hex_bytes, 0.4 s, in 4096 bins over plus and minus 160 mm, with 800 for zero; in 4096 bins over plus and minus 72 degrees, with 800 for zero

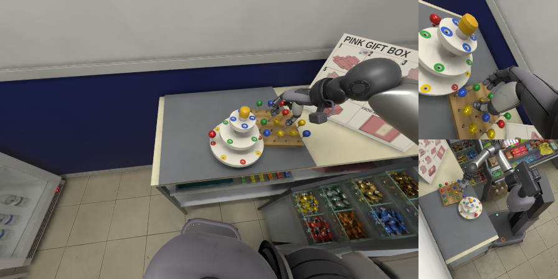R 220 334 304, 1 100 -1, -50 1 87, 34, tips 12 16 105, 20 62 105, 5 62 105, -8 34 56. Base. Head 9 56. Camera 510, 0 83 55, 100 0 0

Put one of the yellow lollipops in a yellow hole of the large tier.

7567B3A1E7F08037DE93C800800800800800800800800800800800800800800800800800
